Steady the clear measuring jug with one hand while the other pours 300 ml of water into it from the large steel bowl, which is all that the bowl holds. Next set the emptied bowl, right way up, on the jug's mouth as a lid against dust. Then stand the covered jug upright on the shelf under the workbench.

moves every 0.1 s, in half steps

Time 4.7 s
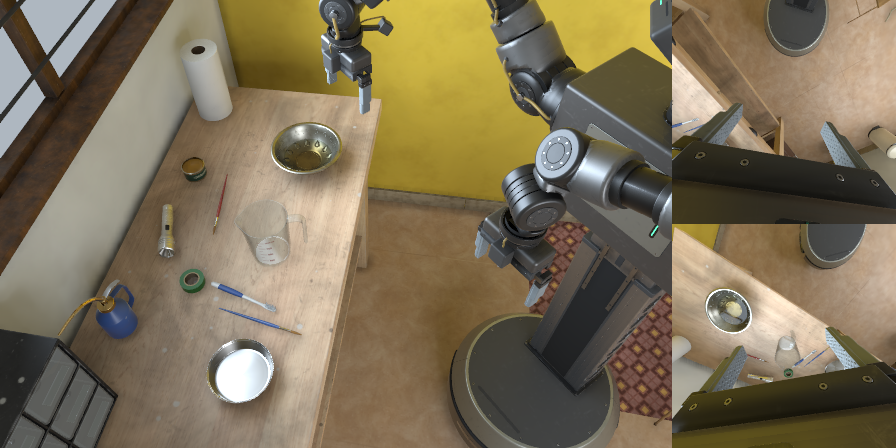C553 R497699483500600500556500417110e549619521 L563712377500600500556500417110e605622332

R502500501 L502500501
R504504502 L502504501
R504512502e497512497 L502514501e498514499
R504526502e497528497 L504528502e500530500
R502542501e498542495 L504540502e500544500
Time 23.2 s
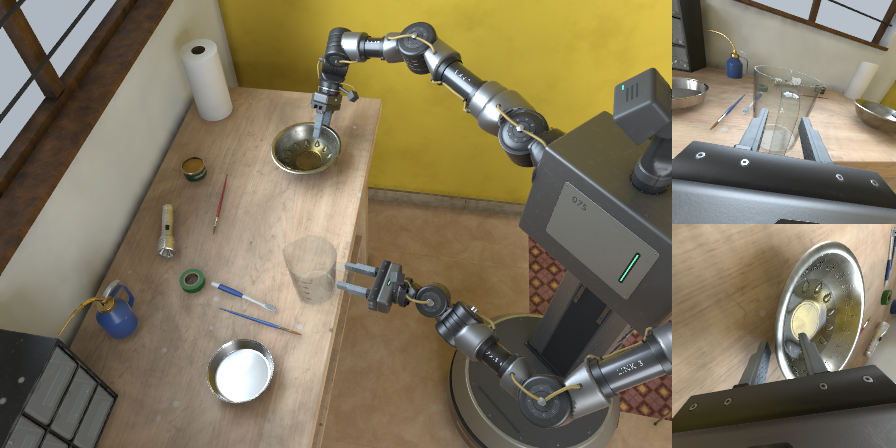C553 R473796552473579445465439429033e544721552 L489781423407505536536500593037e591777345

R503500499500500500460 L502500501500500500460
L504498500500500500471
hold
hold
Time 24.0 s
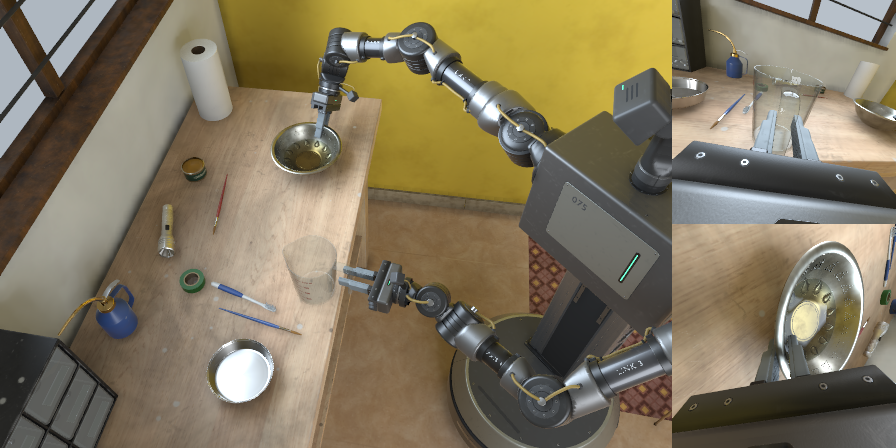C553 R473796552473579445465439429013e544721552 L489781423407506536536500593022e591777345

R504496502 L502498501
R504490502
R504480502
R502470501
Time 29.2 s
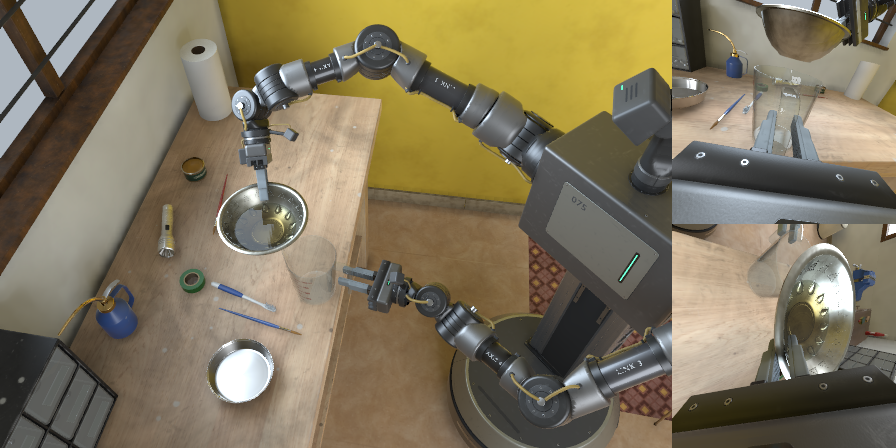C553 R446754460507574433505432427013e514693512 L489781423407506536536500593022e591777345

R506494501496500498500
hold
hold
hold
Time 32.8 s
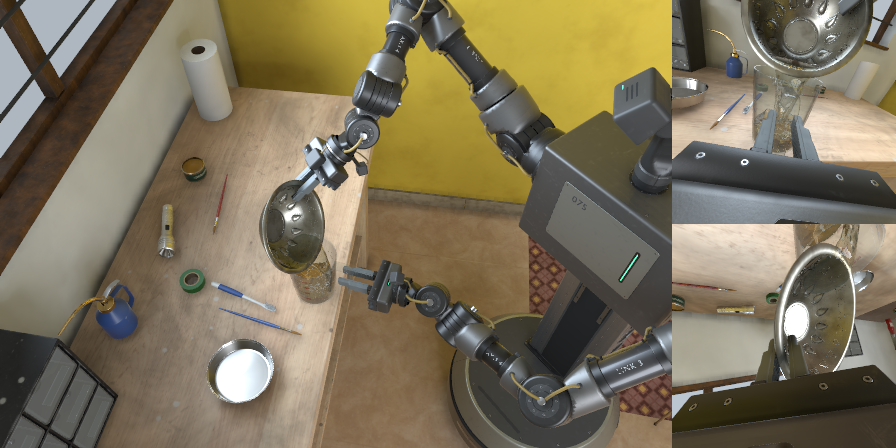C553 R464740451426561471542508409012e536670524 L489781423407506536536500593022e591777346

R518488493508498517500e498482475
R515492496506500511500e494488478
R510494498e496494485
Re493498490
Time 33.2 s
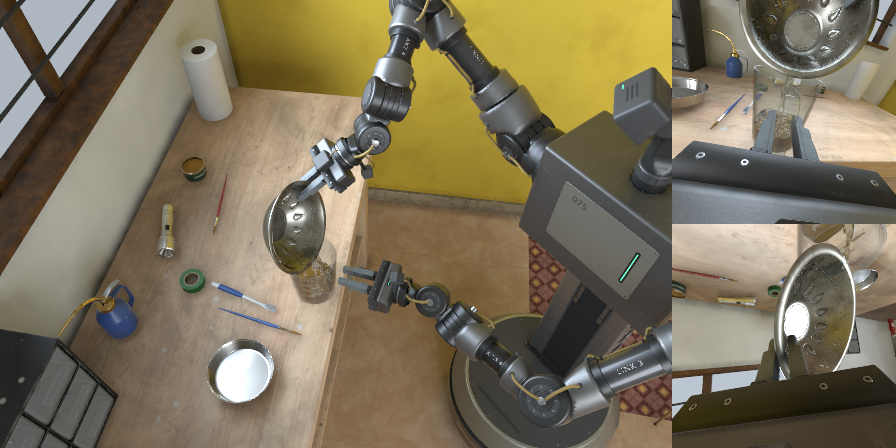C553 R466739450422557474541514410012e536667521 L489781423407506536536500593022e591777346

hold
hold
R504500502495500496500
R504502500493498490500
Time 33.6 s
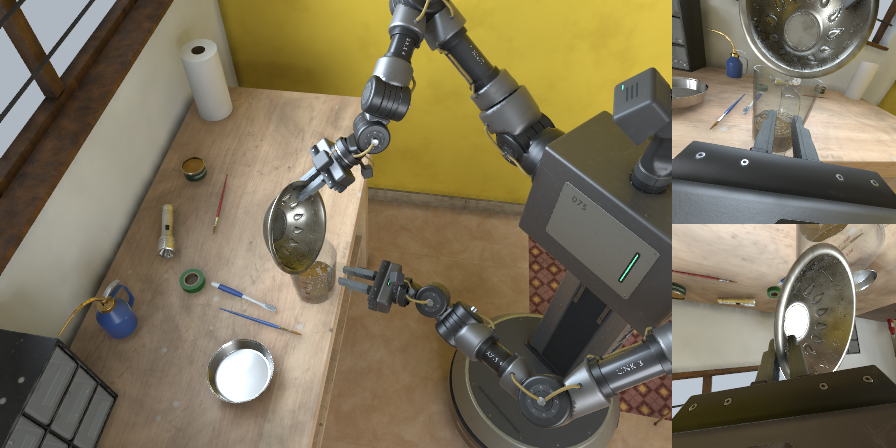C553 R466739450424558473541512410012e537667521 L489781423407506536536500593022e591777346

R507506499490498483500
R509510500486500476500
R510514498483500469500
R510516498482500466500
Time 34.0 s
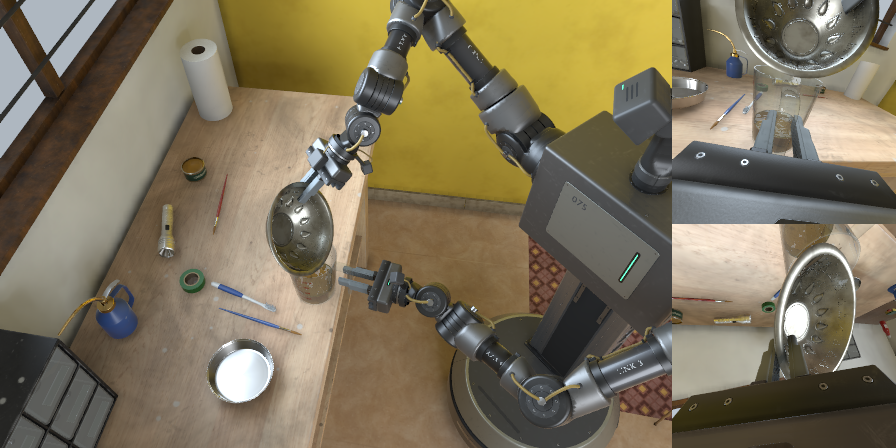C553 R467742449435568467543497410012e537670525 L489781423407506536536500593022e591777346

R510520498481500463500
R509524500481500463500
R507528499481500463500
R508532497480500465500
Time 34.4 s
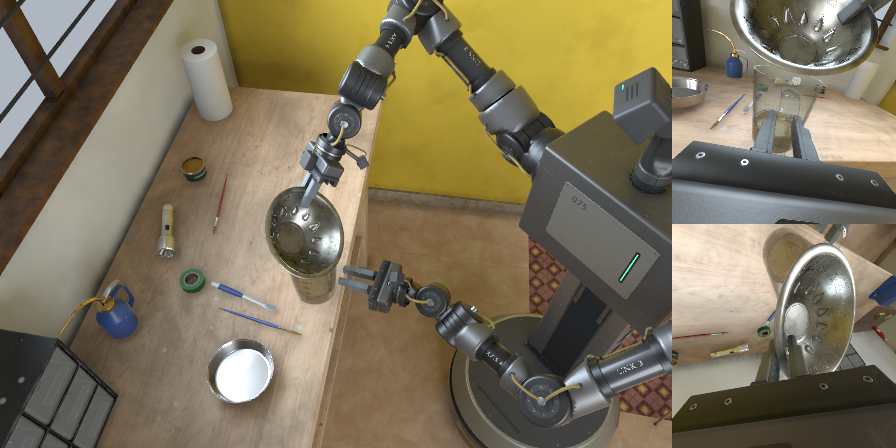C553 R468747449454578458539476411012e536675528 L489781423407506536536500593022e591777345

R508530497480500465500
R510528498481500463500
R509524500481500463500
R510522498481500463500
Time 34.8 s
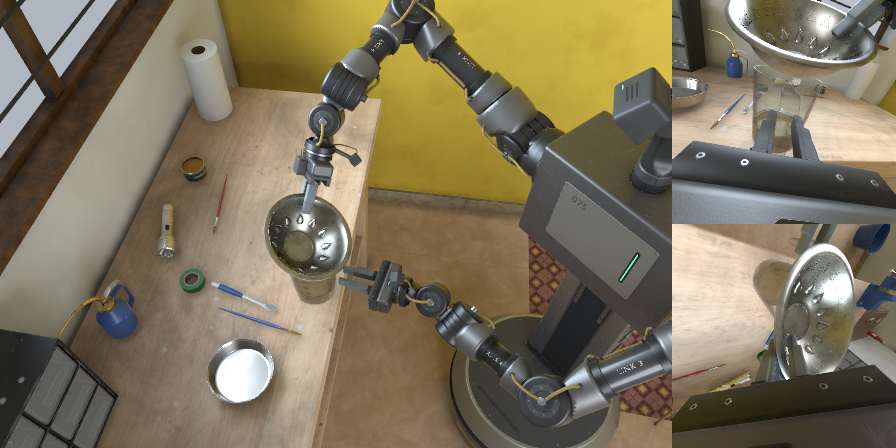C553 R470753448474581448531456416012e532682530 L489781423407506536536500593022e591777345

R510518498481500463500
R510516498481500463500
R510514498481502463500
R510514498481500463500
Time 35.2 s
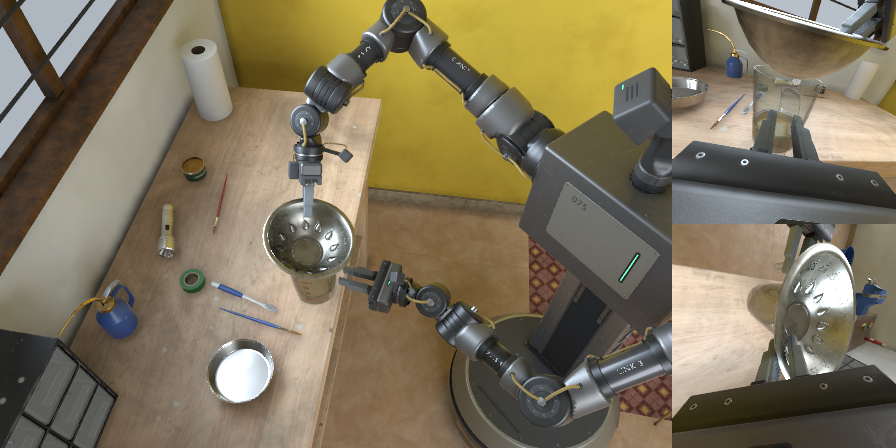C553 R471756448494579439518440422012e529687529 L489781423407506536536500593022e591777345

R510512498483500469500
R507512499486500472500
R507506499489500480500
R505502498493500486500
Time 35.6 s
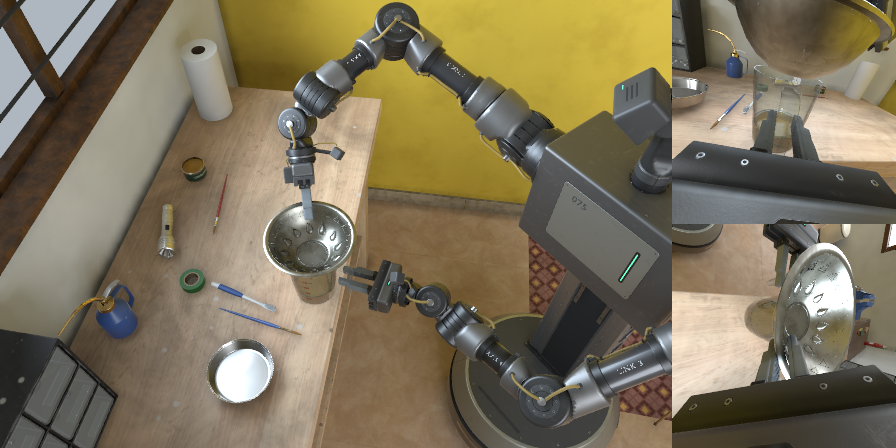C553 R472758447508573432507432427012e525691528 L489781423407506536536500593022e591777345

R504500500496500494500
hold
hold
hold
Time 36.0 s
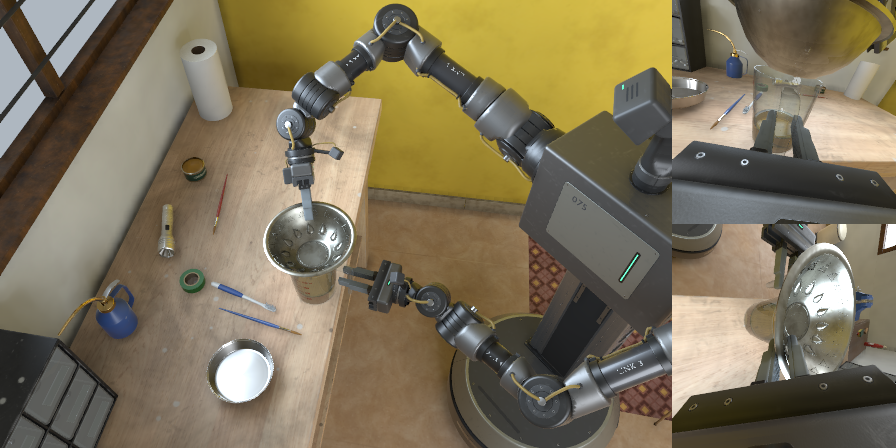C553 R472758447509573432505431427012e525692528 L489781423407506536536500593022e591777345

hold
hold
hold
hold
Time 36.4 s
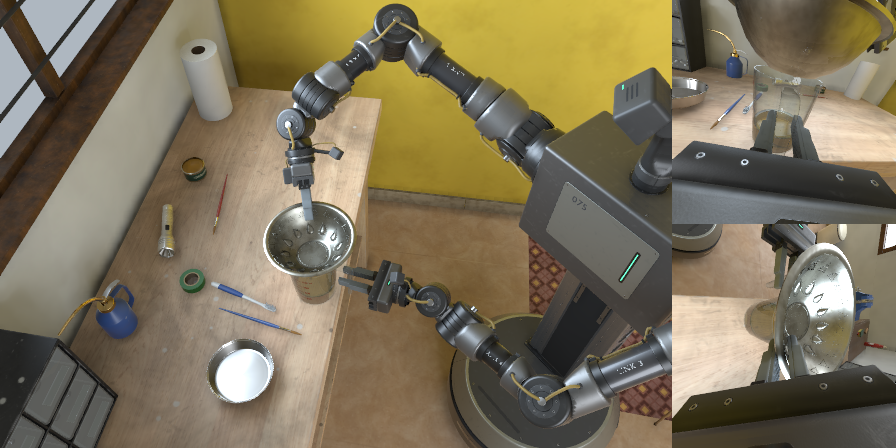C553 R472758447509573432505431427012e525692528 L489781423407506536536500593022e591777346

hold
hold
hold
hold
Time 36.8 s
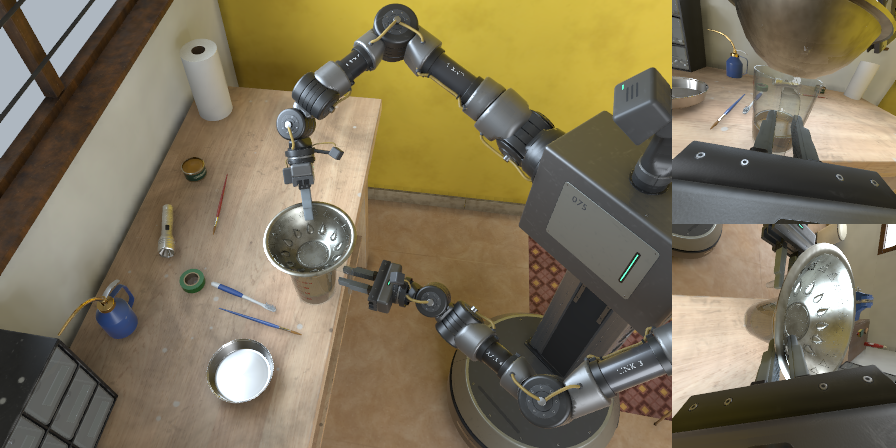C553 R472758447509573432505431427012e525692528 L489781423407506536536500593022e591777345

hold
hold
R504498500498500499500
hold
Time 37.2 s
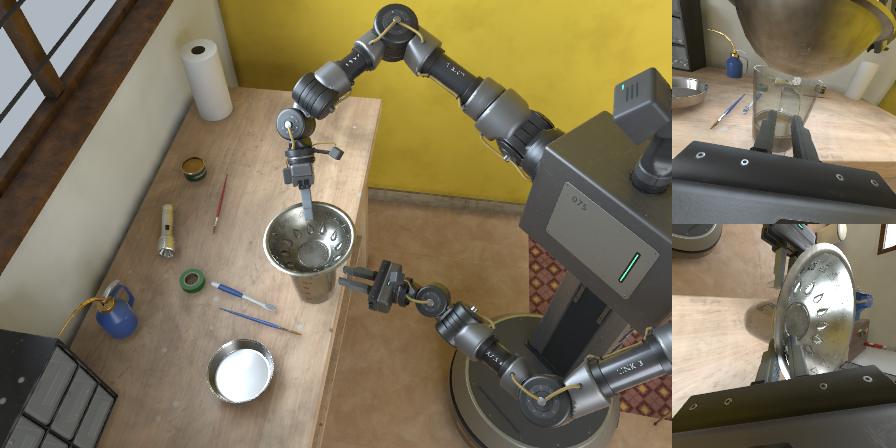C553 R472758447509573432505431428012e525692528 L489781423407506536536500593022e591777345

hold
hold
hold
hold
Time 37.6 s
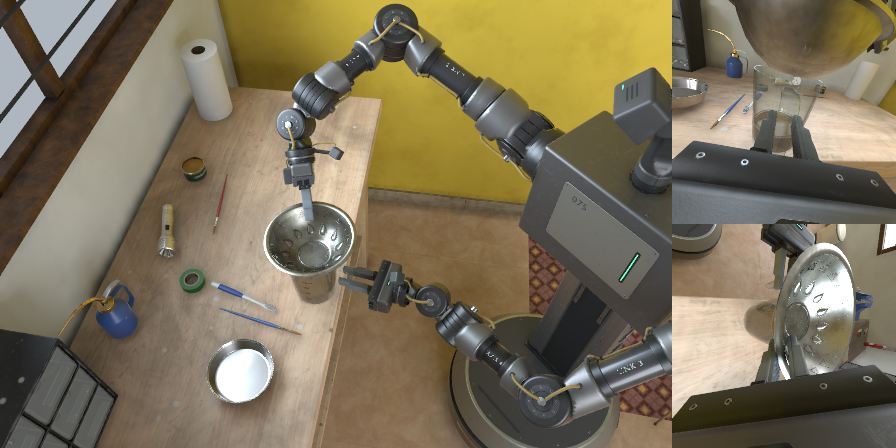C553 R472758447509572432505431428012e525692528 L489781423407506536536500593022e591777345

hold
hold
hold
hold
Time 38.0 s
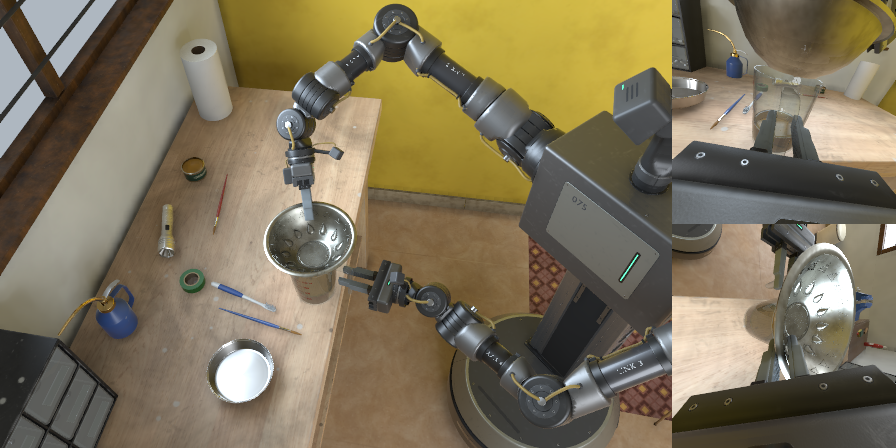C553 R472758447509572432505431428012e525692528 L489781423407506536536500593022e591777345

hold
hold
hold
hold
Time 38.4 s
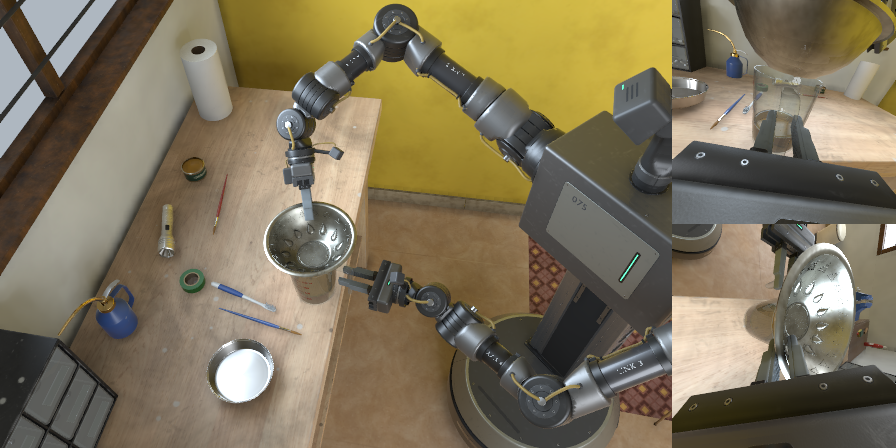C553 R472758447509572432505431428012e525692528 L489781423407506536536500593022e591777345

hold
hold
hold
hold
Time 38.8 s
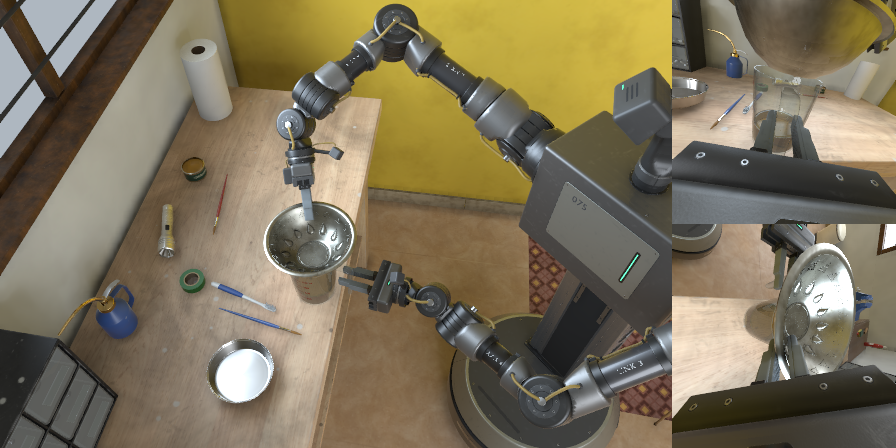C553 R472758447509572432505431428012e525692528 L489781423407506536536500593022e591777345

hold
hold
hold
R502500501
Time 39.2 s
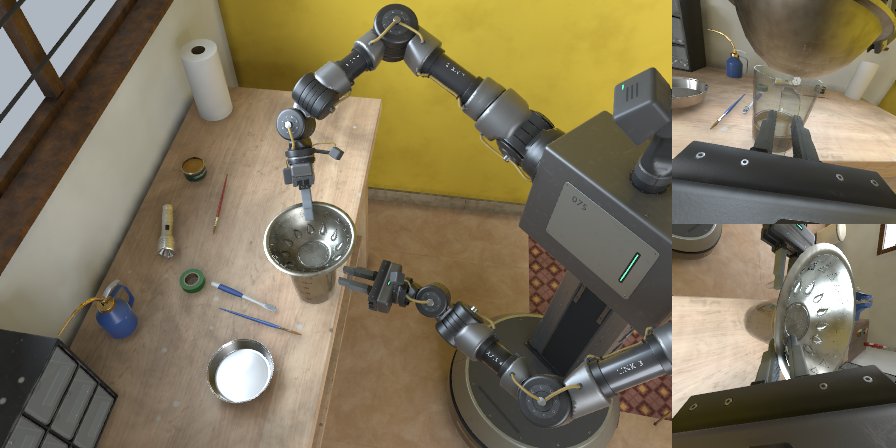C553 R472758447509572432505431428012e525692528 L489781423407506536536500593022e591777345

R502502501
R502506501499502502500
R504510502
R504512502
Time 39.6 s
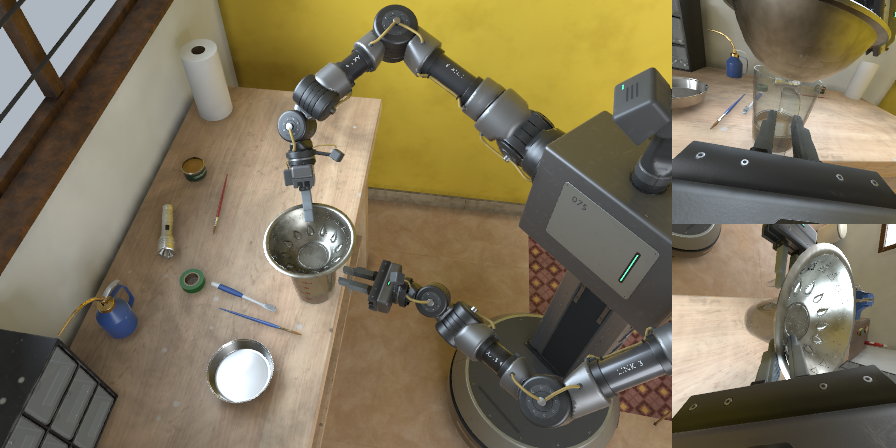C553 R472760447508573432505431427012e525693528 L489781423407506536536500593022e591777345

R504512502499500502500
R502508501
R503508499504502502521
hold
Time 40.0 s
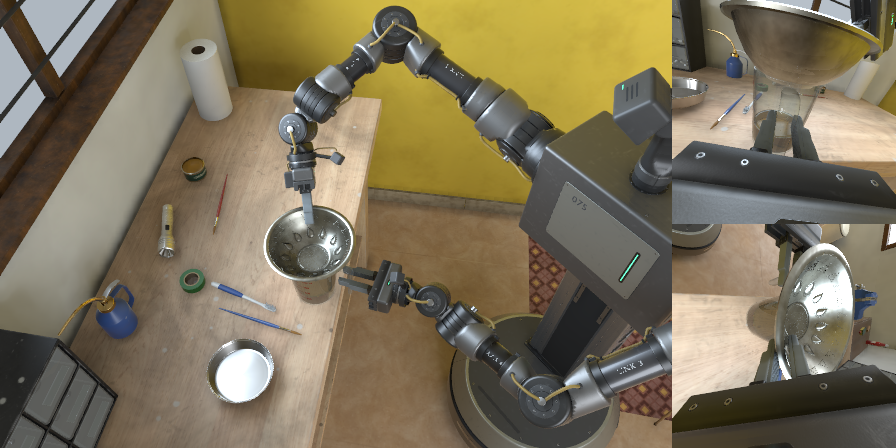C553 R472762447507574433505432426022e524694528 L489781423407506536536500593022e591777345

hold
hold
hold
hold
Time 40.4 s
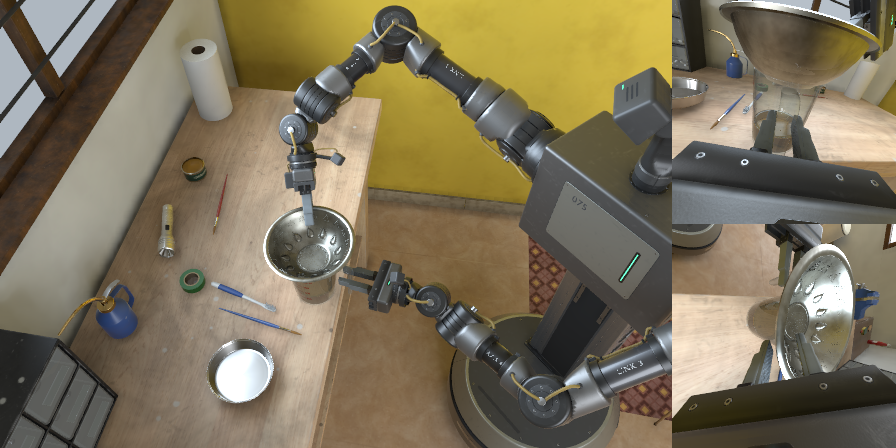C553 R472762447507574433505433426033e524693528 L489781423407506536536500593022e591777346

hold
hold
R502500501
hold
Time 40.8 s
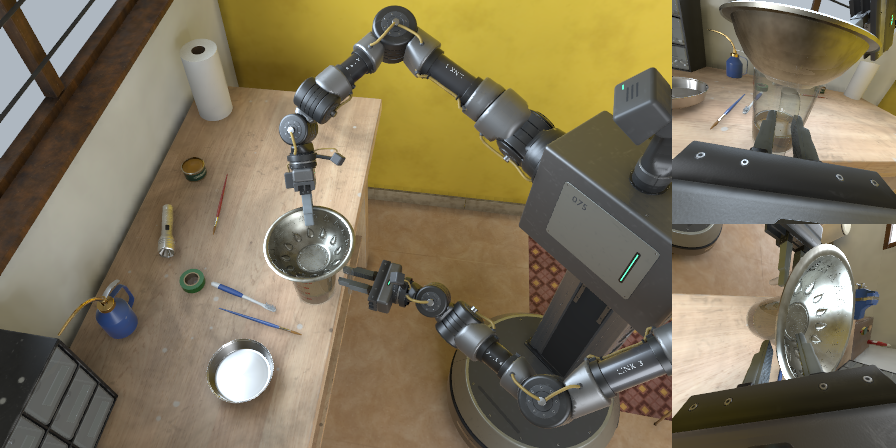C553 R472762447507574433505433426033e524693528 L489781423407506536536500593022e591777346

hold
hold
R504500502
R502496505 L502500501500500500528
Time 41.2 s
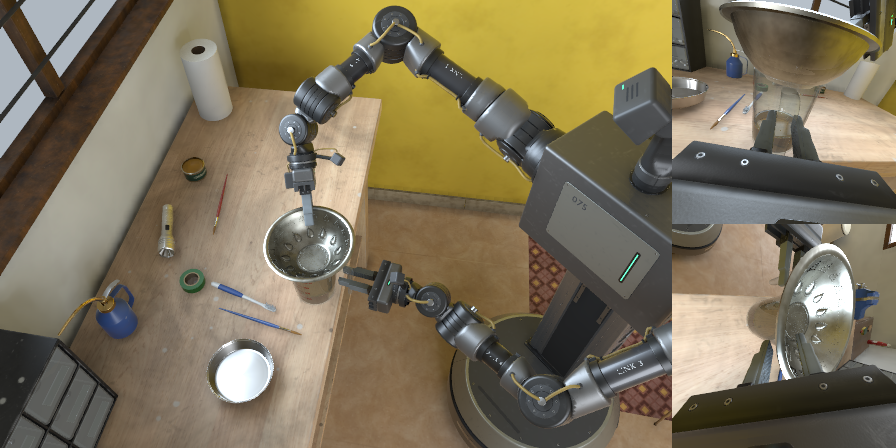C553 R472762447507574433505433426033e524693528 L489781423407506536536500593022e591777346

R501490512
R501476522
R501464533
R501452542499498502500
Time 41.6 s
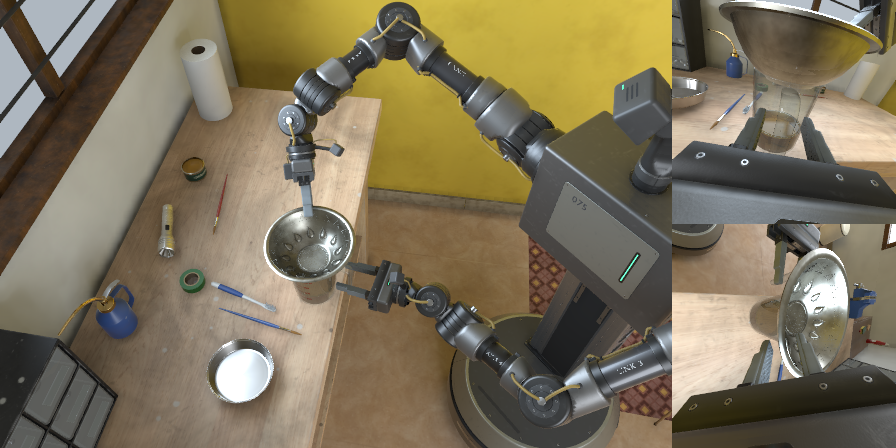C553 R471757452507574433505432426033e526692530 L489781423407506536536500593050e591777346

R504446545499498506500
R513452539499496513495 L507498499
R525460527498494519500 L515498496
R537472510497492527500 L530498491
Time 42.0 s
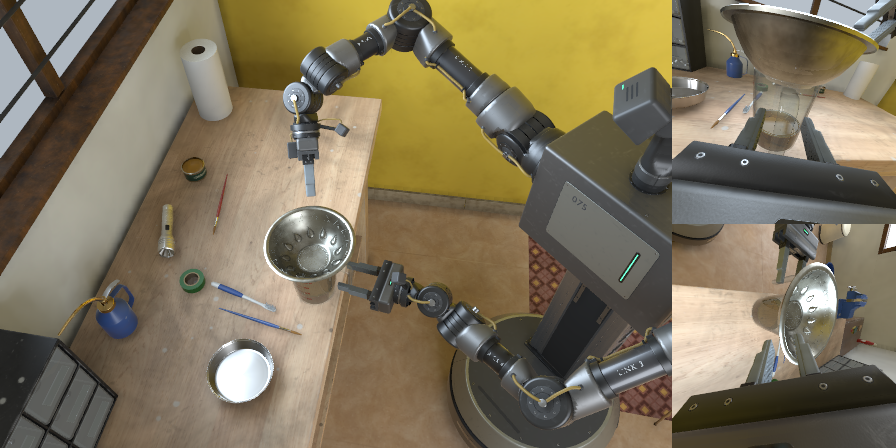C553 R474749458502573432514432428028e532691536 L491781422407506536536500593050e592777345

R545482496496490533500 L544498484
R551490490496490540500e539556555 L561496476
R554492487495488541500e542550549 L571496468500502500500
R556490483495488541500e547530543 L579496460500508500500
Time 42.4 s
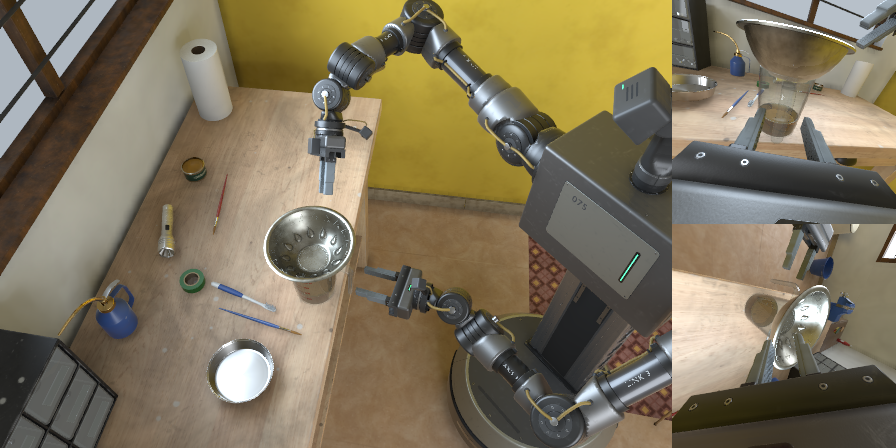C553 R483747456488569429536436432028e541701546 L502780418407506536536500593050e596780337

R556488483496488540500e550506535 L581496450500514500500
R555488485496488540500e554490531 L583494441502522501500
R554494487494488539500 L583496432501528503500
R549504489493488541500 L583496425500534500500
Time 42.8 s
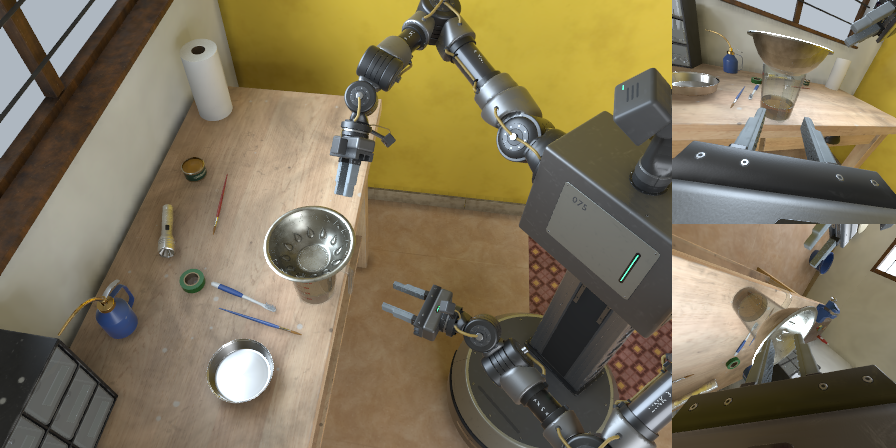C553 R493745453476562425557447437028e551700553 L518780406413505549549500587050e606779317

R540516489491488540500 L584498423500536500500
R533530490491486540500 L581496426500536500500e566438389
R526544490491486540500 L572500436500532500500e561444411
R521554492491486540500 L558498449500526500500e549452434
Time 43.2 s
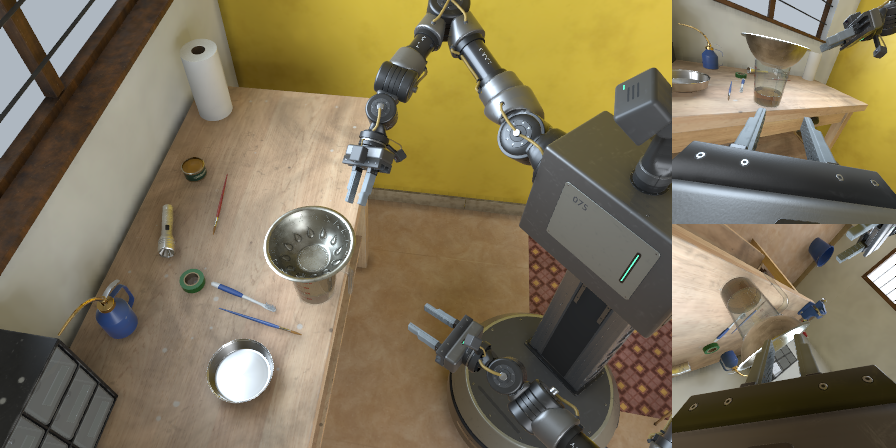C553 R499751450467550420575461446028e558700556 L532779393426506567567500574050e619769296

R518560493489486539500 L542500464500518500500
R516560494489486539500 L524500480500512500500
R518562493491486540500 L510500491
R518560493491486540500
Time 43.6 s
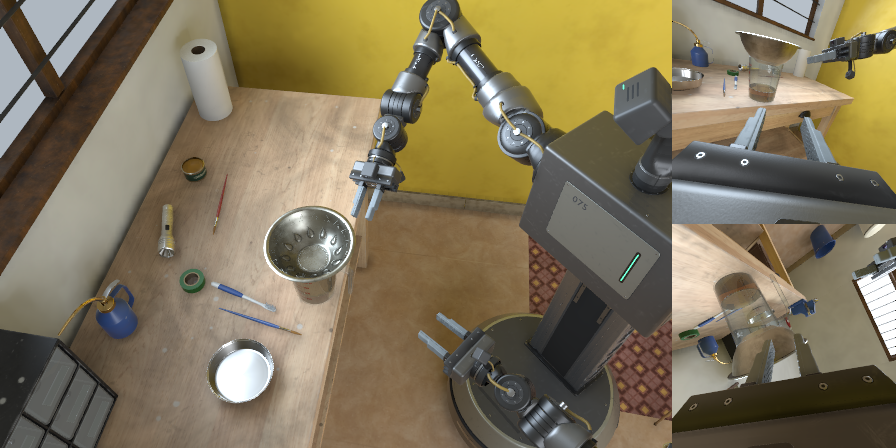C553 R502763449464536414587479455028e557706557 L537779389431506572572500570050e624765290

R518560488492486538500
R513556481492488534500 L502500501
R506550467493490530500
R497540457495492522500
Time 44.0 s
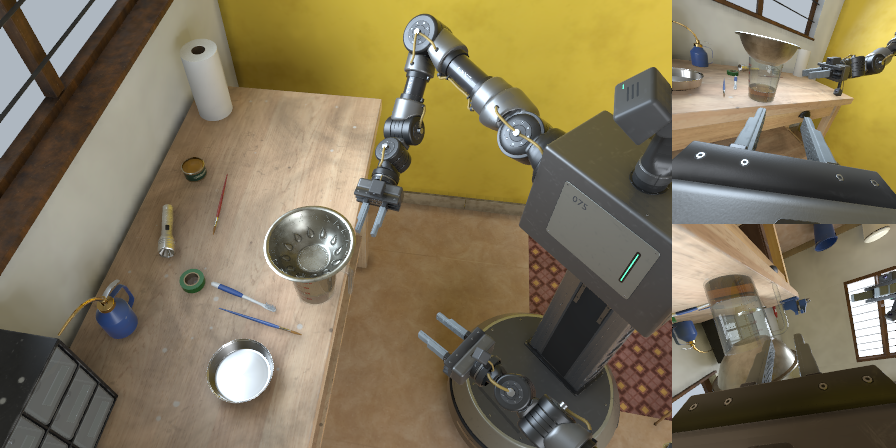C553 R504773444465523409593497463028e548716554 L537779389431506572572500570050e624765290

R488530447496494514500
R487520450
R487512459
R493506475
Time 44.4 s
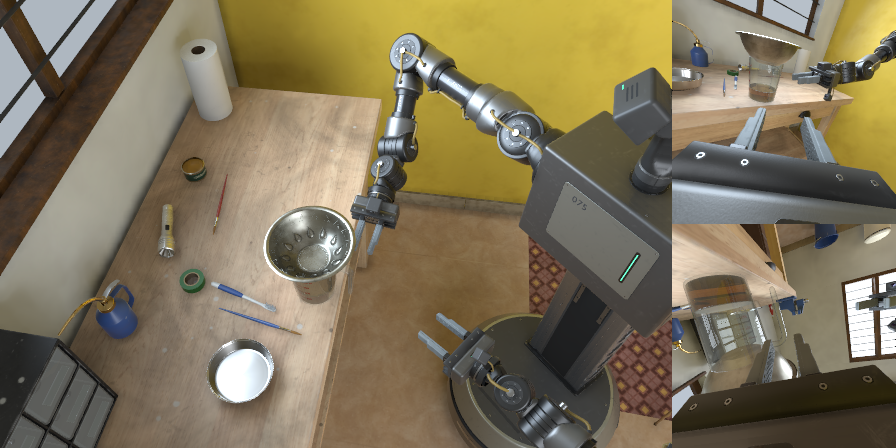C553 R501777435466521408594500465028e540725549 L536779389431506572572500570050e624765290

hold
hold
hold
R499502493
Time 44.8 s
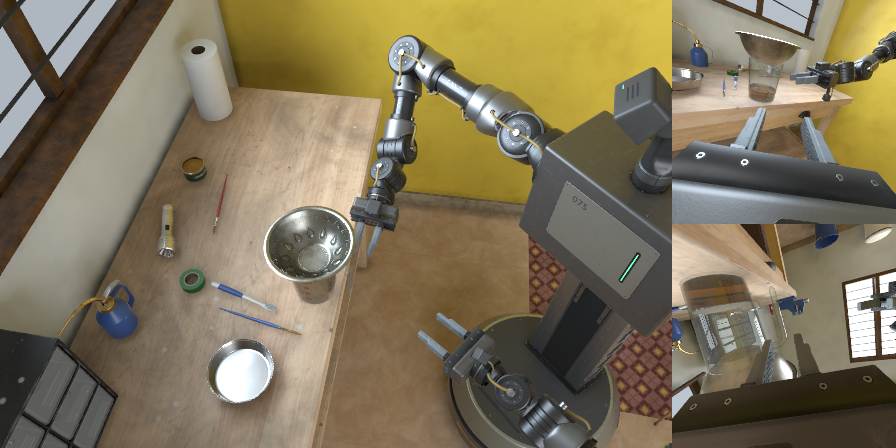C553 R501777435466521408594500465028e539727549 L537779389431506572572500570050e624765290

R495506482
R488512464500498500500
R482516453
R479516445
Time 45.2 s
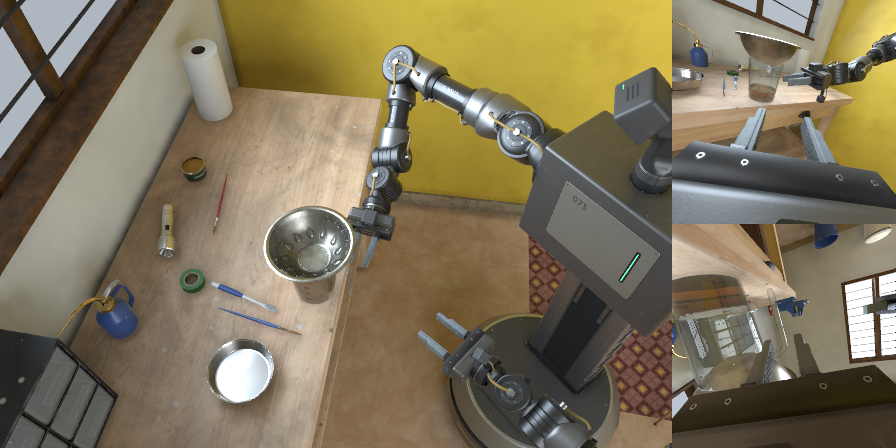C553 R498779427466521408594500466028e535731545 L536779389431506572572500570050e624765290

R482516446500498500500
R486512452
R488508462
R493504475
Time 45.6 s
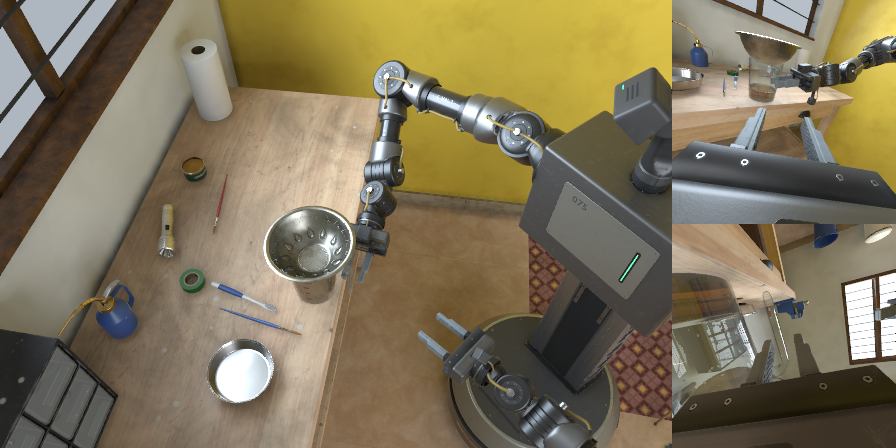C553 R495781419467521408594500467028e529738539 L536779389431506572572500570050e624765290

R498504486
hold
R500500500
hold
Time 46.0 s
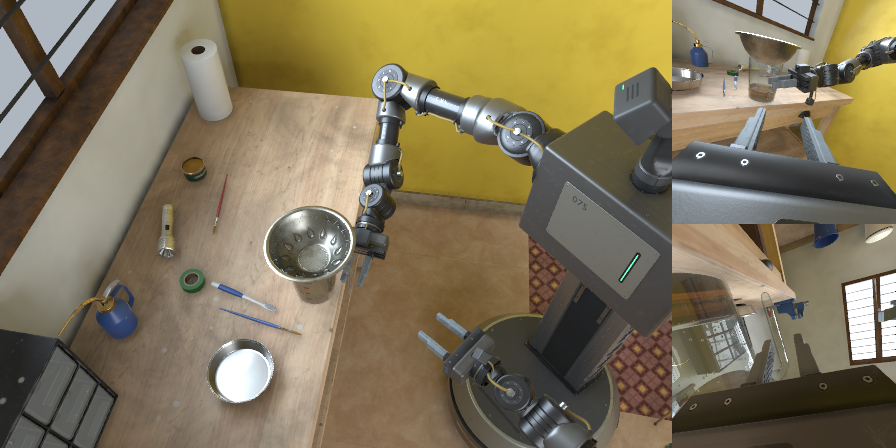C553 R494782417467521408594500466028e528739537 L536779389431506572572500570050e624765290

R502500501500500500472
R502500501
hold
hold
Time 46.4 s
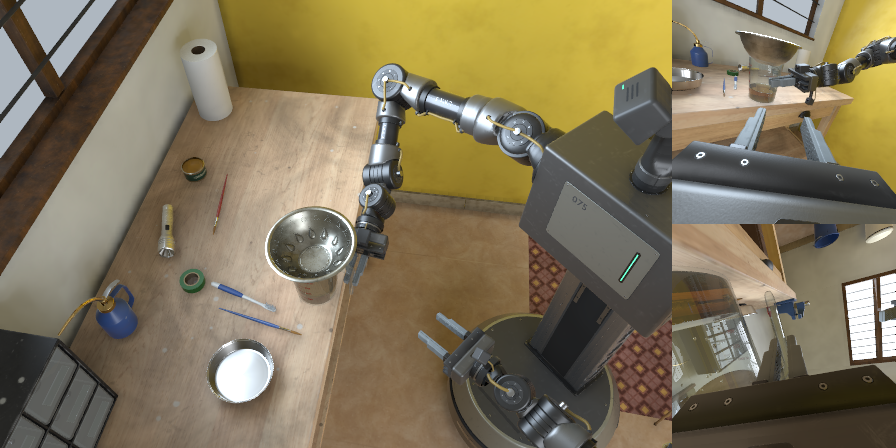C553 R494782417467521408594500466010e528739537 L536779389431506572572500570050e624765290

hold
hold
hold
hold
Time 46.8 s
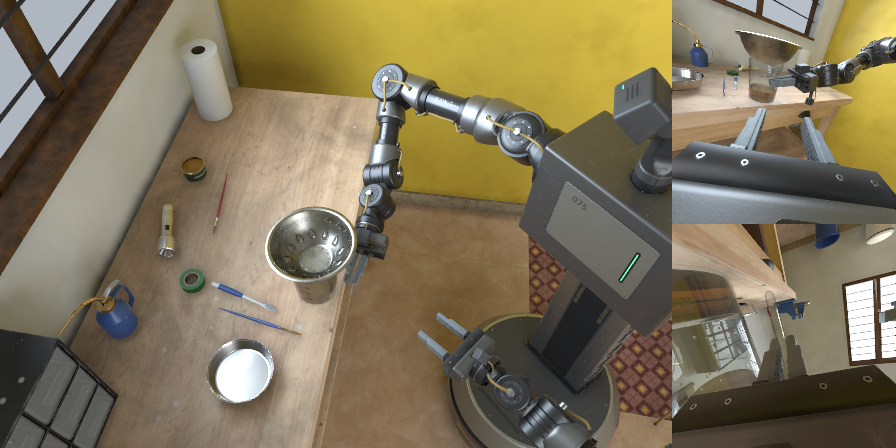C553 R494782417467521408594501466010e528739537 L536779389431506572572500570050e624765290

R504496502
R504494502500500500500
R504488502
R504482502501500503500
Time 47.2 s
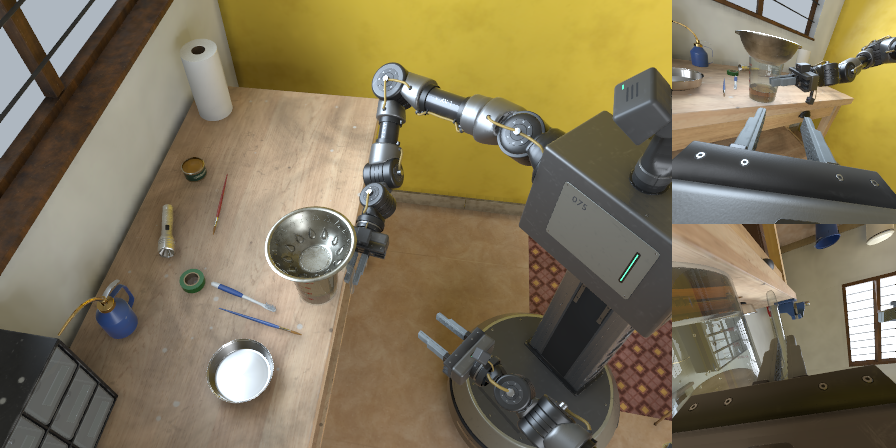C553 R494781417467521408594501466009e528739538 L536779389431506572572500570050e624765290

R504476502500500504500
R502470501501500507500
R502470501502500510500
R502470501501500512500
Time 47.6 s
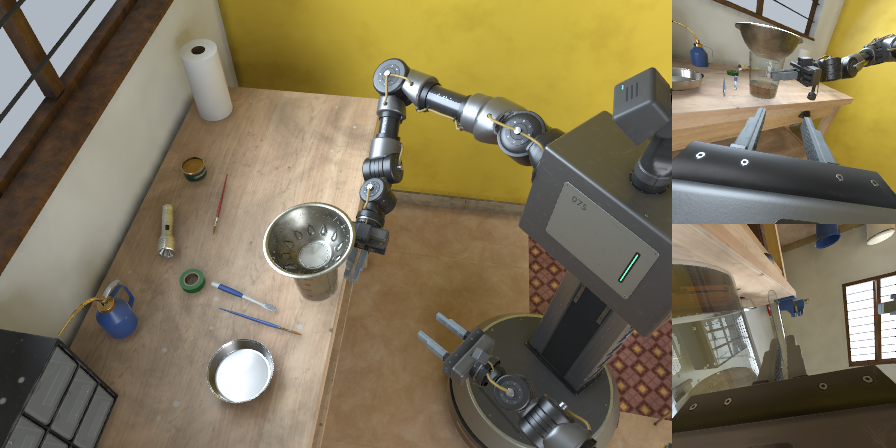C553 R494776417467522408594503466009e528737539 L536779389431506572572500570050e624765290

R504480502501500512500
R504484502
hold
hold
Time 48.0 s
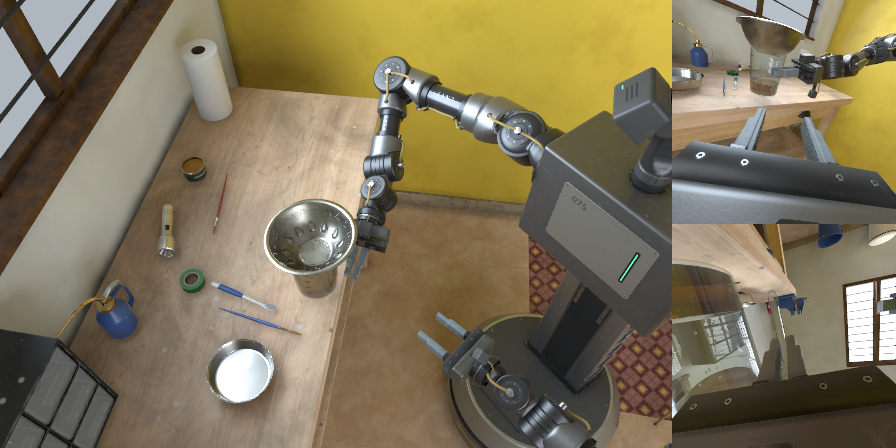C553 R495775418466521408594505466009e529736539 L536779389431506572572500570050e624765290

hold
R507496503502498505500
R515496506502494505500
R525496509500490504500
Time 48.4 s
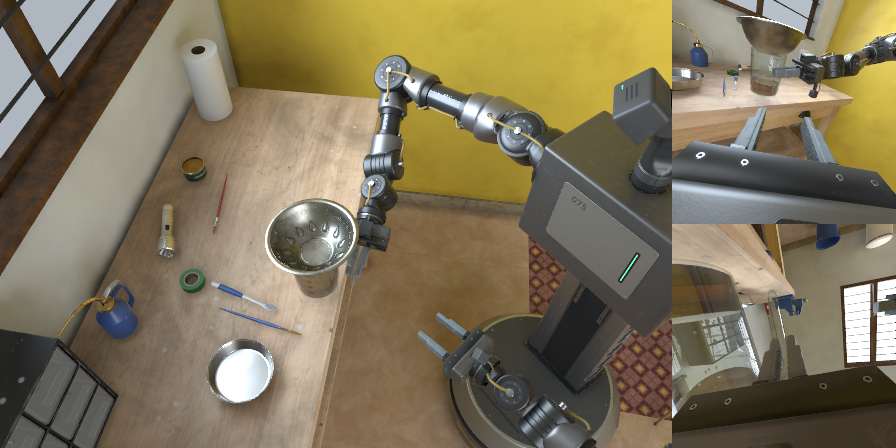C553 R496774418468521408595506469009e529735540 L536779389431506572572500570050e624765290

R535496511500486504500
R546496516500484504500
R557496521500480504500
R567496525500474504500
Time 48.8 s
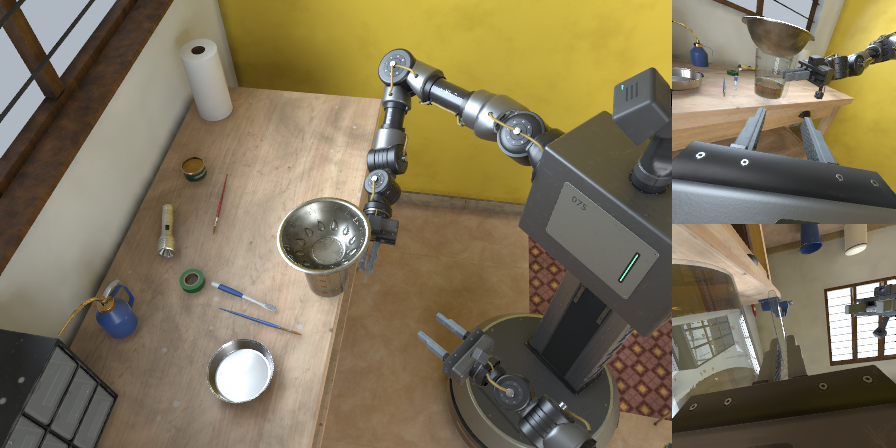C553 R505774421479521404598506480009e532733543 L536779389431506572572500570050e624765290

R575496529500470504500
R585494531500468504500
R592496534501464503500
R596496536501462503500
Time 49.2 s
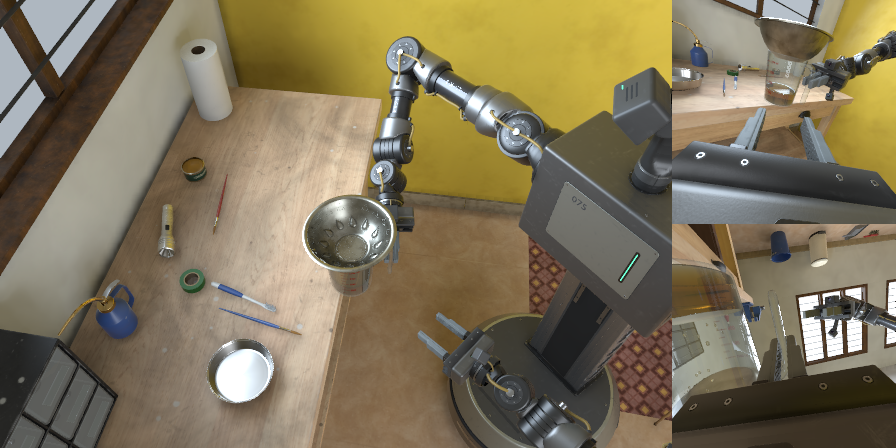C553 R520774427501521402600505502010e537727547 L536779389431506572572500570050e624765290

R593496537500462504500
R589494535500464504500
R582496532498468504500
R573496528498472504500
